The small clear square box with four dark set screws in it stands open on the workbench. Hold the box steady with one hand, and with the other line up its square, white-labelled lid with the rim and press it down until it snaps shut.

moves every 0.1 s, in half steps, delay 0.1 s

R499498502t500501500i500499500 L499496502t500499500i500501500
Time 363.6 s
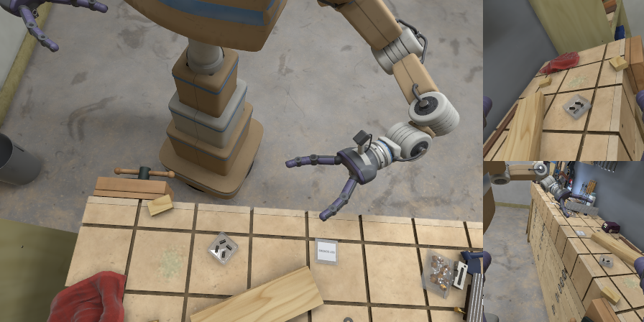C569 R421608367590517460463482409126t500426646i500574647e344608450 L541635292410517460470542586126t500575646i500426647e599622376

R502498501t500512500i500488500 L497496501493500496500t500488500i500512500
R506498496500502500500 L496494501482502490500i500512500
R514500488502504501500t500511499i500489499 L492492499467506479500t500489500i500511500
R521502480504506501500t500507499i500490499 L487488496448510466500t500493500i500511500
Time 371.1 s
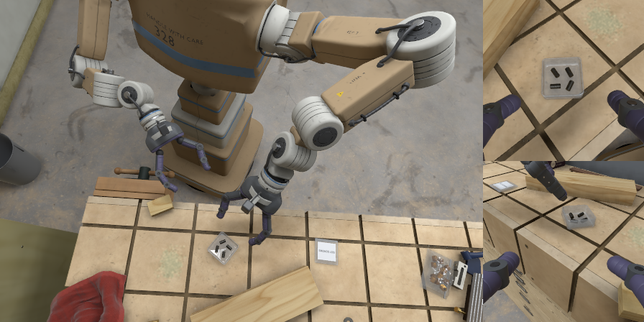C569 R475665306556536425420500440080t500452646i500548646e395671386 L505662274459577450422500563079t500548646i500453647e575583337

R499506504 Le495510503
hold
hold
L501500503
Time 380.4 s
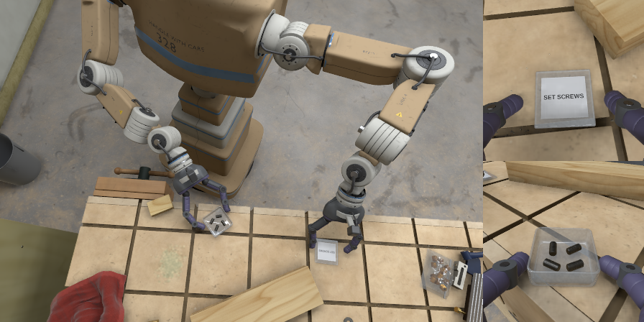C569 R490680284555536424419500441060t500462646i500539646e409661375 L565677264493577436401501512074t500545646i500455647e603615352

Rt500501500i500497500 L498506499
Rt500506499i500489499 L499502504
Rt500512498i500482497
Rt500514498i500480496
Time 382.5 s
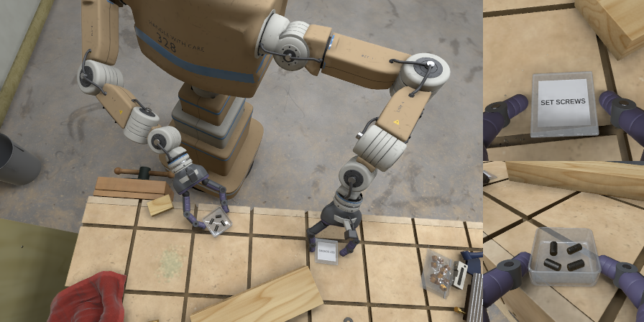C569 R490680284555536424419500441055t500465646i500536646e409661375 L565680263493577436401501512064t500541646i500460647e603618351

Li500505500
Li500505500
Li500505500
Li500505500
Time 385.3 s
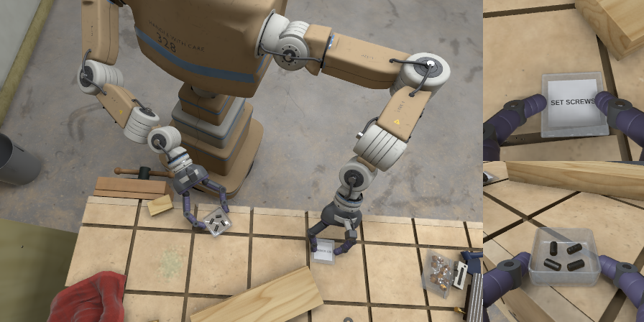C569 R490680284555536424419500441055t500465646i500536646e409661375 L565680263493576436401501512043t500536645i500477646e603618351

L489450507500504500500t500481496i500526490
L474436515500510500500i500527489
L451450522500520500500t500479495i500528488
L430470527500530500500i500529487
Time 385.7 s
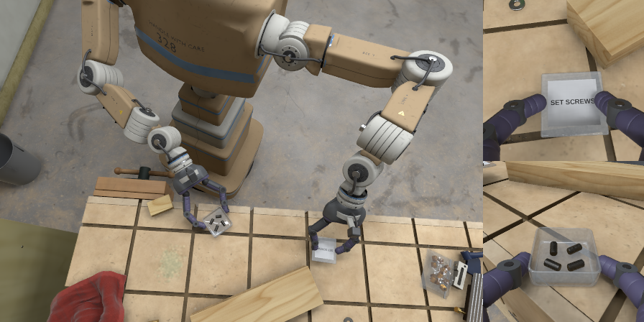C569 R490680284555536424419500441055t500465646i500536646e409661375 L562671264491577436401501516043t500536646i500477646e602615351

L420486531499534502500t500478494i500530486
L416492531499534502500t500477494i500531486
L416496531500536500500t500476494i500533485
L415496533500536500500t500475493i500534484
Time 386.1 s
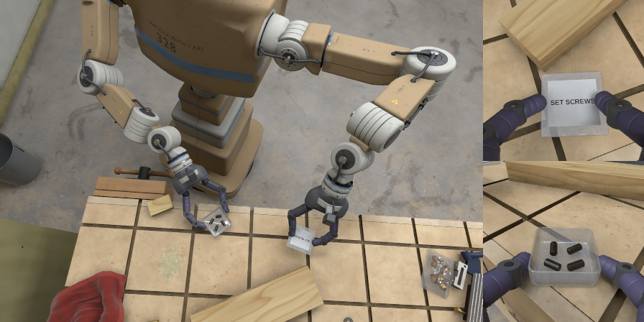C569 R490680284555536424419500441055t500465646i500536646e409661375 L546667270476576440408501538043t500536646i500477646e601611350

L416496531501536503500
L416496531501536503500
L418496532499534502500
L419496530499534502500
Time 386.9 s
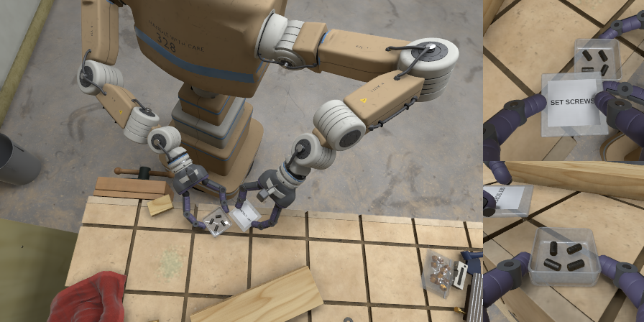C569 R490680284555536424419500441055t500465646i500536646e409661375 L511667283451577459436501577043t500536646i500477646e590599342

L485496508502506501500
L494496504500504500500
hold
hold
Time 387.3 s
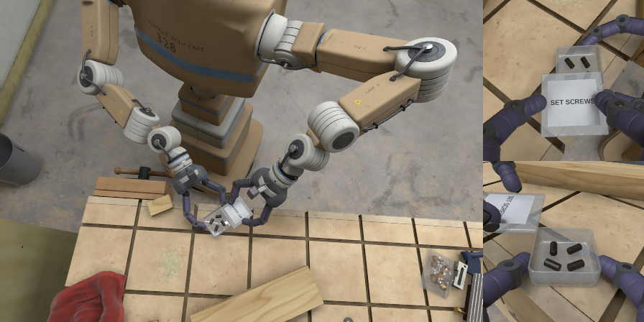C569 R490680284555536424419500441055t500465646i500536646e409661375 L507667284448577462441500581043t500536646i500477646e588598341

hold
L485498495
L468502487500498500500
L455506483
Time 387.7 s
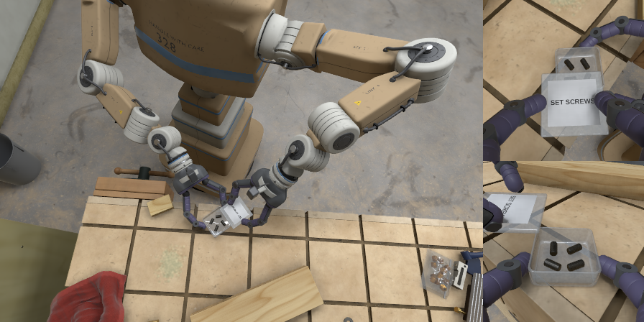C569 R490680284555536424419500441055t500465646i500536646e409661375 L506667283448576462441500581043t500536646i500477646e587597340

L453506482498498499500
L460510487
L473514493
L488514498
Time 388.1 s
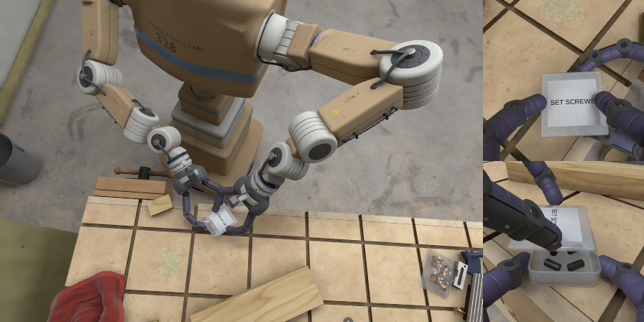C569 R490680284555536424419500441055t500465646i500536646e409661375 L497670279449577462440500580043t500536646i500477646e577593334

L497510501
L499506504
L499500504
hold
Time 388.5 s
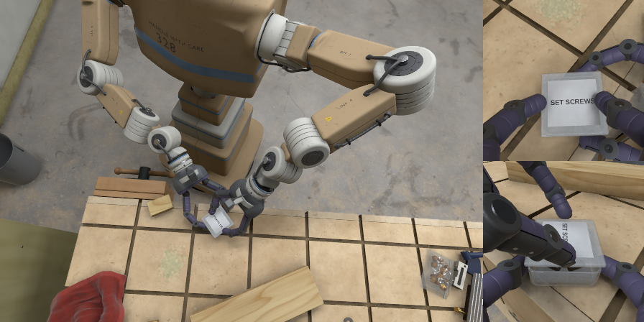C569 R490680284555536424419500441055t500465646i500536646e409661375 L495673279448577461440500580043t500536646i500477646e575594331

hold
L499498502
L497500503
L499500504
L499500504
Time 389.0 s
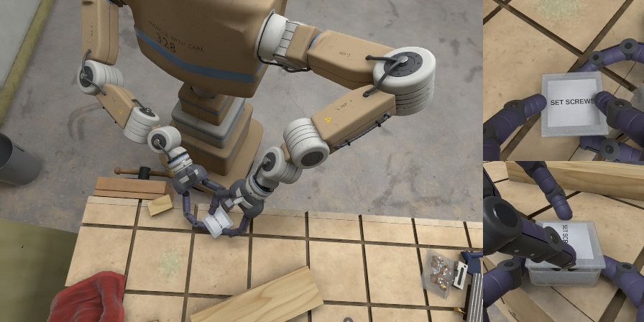C569 R490680284555536424419500441055t500465646i500536646e409661375 L495673279448576461440500580043t500536646i500477646e575594331

L499502502
L499504502
L501504503
L501510504
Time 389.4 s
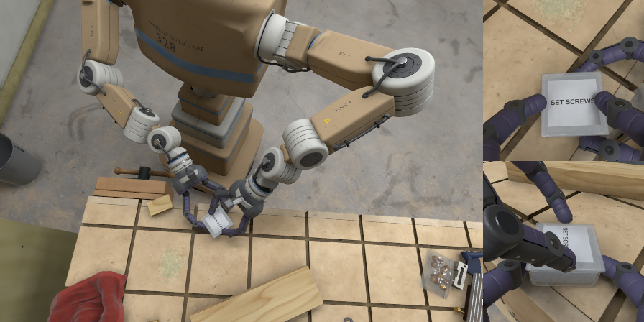C569 R490680284555536424419500441055t500465646i500536646e409661375 L495674279448576461440500580043t500536646i500477646e575595331

L501514504503500499500
L501518503
L501522503
L503524505
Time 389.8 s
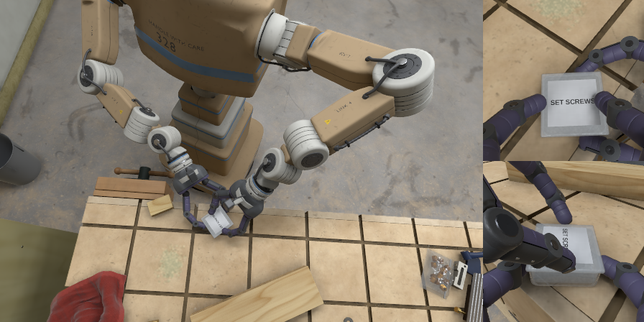C569 R490680284555536424419500441055t500465646i500536646e409661375 L495674279447576461441500580043t500536645i500477646e575595331

L503524505
hold
L503526505503500497500
hold
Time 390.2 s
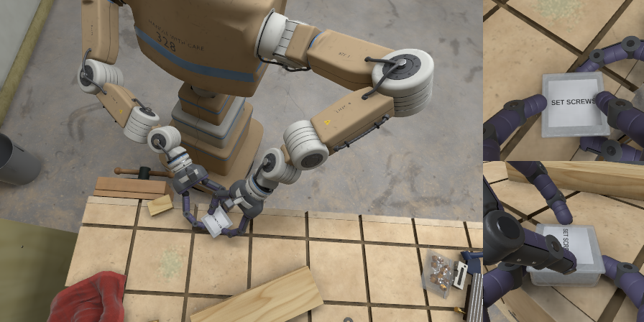C569 R490680284555536424419500442055t500466646i500537646e409661375 L495675279447575461441500580043t500537645i500477645e575596330

hold
hold
Rt500507499i500489499 L503516505t500479495i500527489
Rt500499500i500499500 L503506505t500482497i500523492
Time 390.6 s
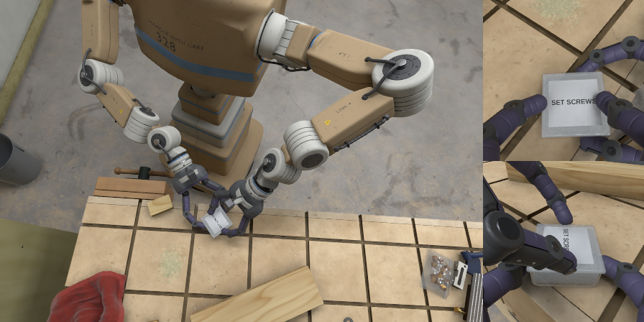C569 R490680284555536424419500442055t500466646i500537646e409661375 L495675279447575461441500581043t500537645i500477645e575596330

Rt500498500i500502500 L501500504t500485497i500519493
R496496505t500496500i500504500 L499494504t500487498i500517494
R487490519t500488500i500510500 L499482504t500488498i500515495
R476482534t500484500i500514500 L499470502500498500500t500489499i500514496
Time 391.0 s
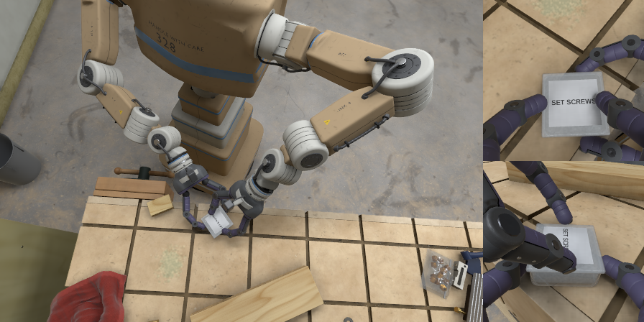C569 R490680284555536424419500441060t500463646i500539646e409661375 L495674279448577462441500580043t500537646i500478645e575595331

R464474551t500488500i500509500 L503458491500492500500t500490499i500513496
R457470560t500495500e453530522 L507454473500486500500i500513496
R457470560e462534527 L511468459500480500500t500491498i500512496
R462474553e476534528 L511488453498476499500
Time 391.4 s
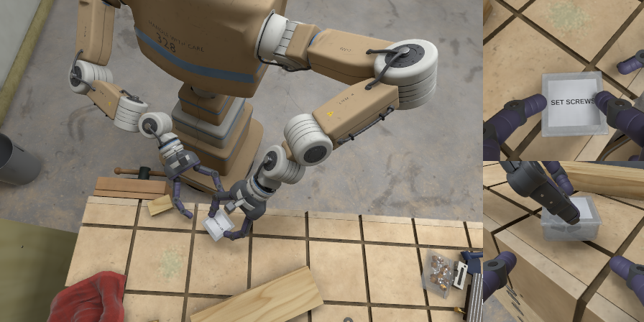C569 R483675294555536424419500442085t500449646i500550647e399666378 L496667275450577459436499577043t500537646i500477646e574591333

R472480541e485526520 L513508454498476499500
R480486529e493520515 L511520461500480500500
R489492515e499512508 L507528479500488500500t500492499
L502530492498494499500i500511497
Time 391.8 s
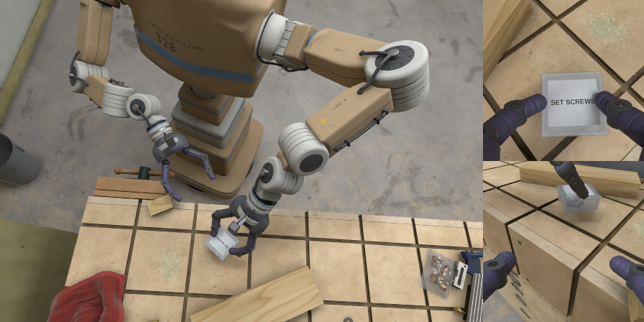C569 R477671302555536424419500441085t500449646i500550647e395672383 L499668265458577452424499565043t500536646i500477646e569591330

L500524500
L499514504
L499506504
hold
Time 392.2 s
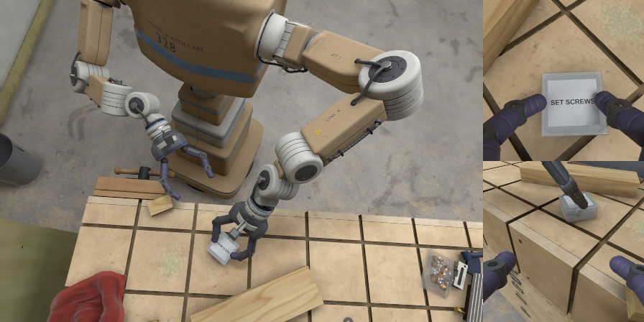C569 R476671303555536424419500441085t500449646i500550647e395673384 L499674263459577450423500563043t500536646i500477646e568593328

hold
L499496504t500494499i500508497
L499492504t500501500i500496500
L499484504t500507500i500483501
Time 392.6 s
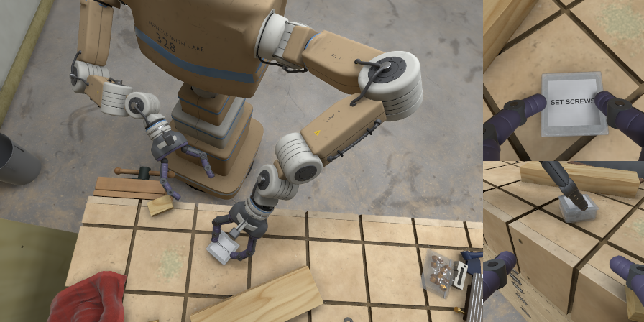C569 R476671303555536424419500441085t500449646i500550647e395673384 L499674263459577450423500563043t500536646i500477646e568594328

L501474504t500510500i500478501
L504460508
L508448513e515486518
L517438525e525484527
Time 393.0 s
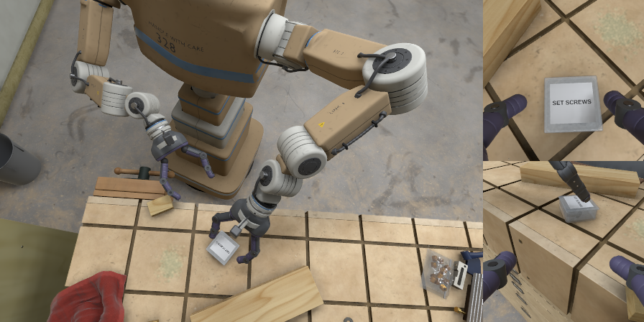C569 R477671303555536424419500441085t500449646i500550647e395673384 L500668264459577450423500563072t500545646i500457647e569591330

L523430533
L524434535
L523442533
L517456525
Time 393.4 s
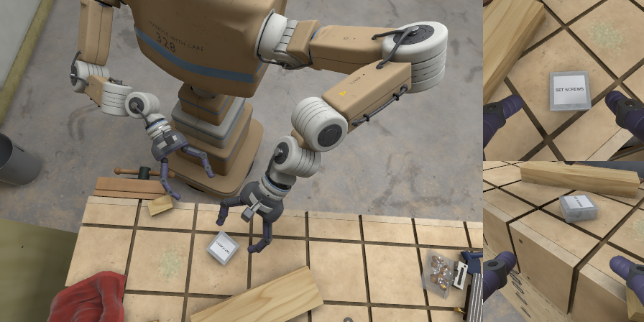C569 R477671303555536424419500441085t500449646i500550647e395673384 L505654271459576450423500563074t500546646i500455647e576587338

L511470518
L505484510
L501494504
hold
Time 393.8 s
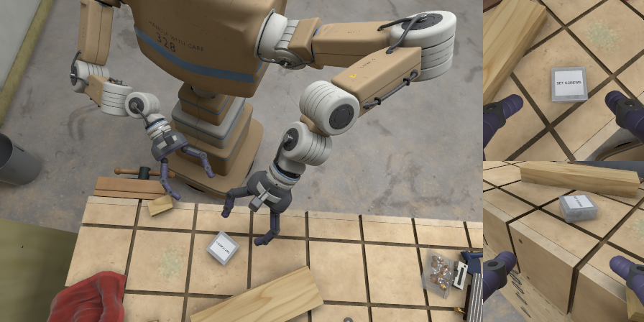C569 R476671303555536424419500441085t500449646i500550647e395673384 L507649273459577450423500563074t500546646i500455647e579585343

hold
hold
hold
hold
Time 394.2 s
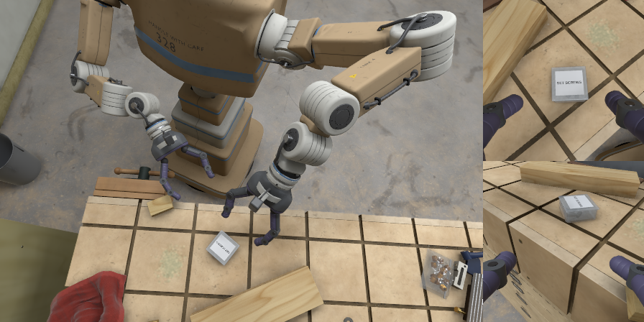C569 R477671303555536424419500441085t500449646i500550647e395673384 L507649273459577450423500563074t500546646i500455647e579585343

hold
hold
hold
hold
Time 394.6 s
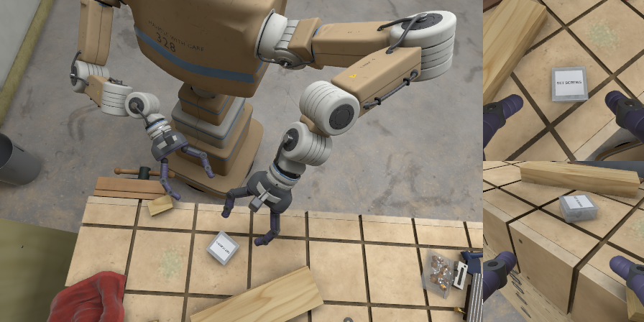C569 R477671303555536424419500441085t500449646i500550647e395673384 L507649273459577450423500563074t500546646i500455647e579585343

done
